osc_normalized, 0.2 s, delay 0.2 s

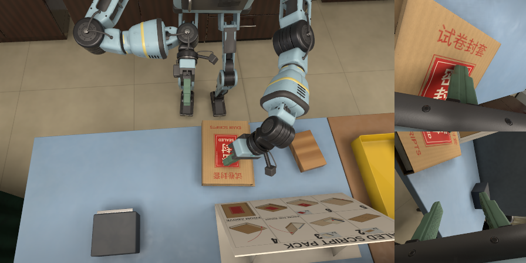R 526 -115 122, 92 -2 -40, 40 -1 92, 60. L 709 14 48, 12 -54 -83, 18 -81 55, 0. Base. Camera 983 -119 882, -42 4 -91, 2 100 3

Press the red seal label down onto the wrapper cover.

[0.004, -0.002, -0.003, 0.000, 0.000, 0.000, -0.09, -0.008, -0.002, 0.065, 0.000, 0.000, 0.000, 1.00, 0.000, 0.000, 0.000]
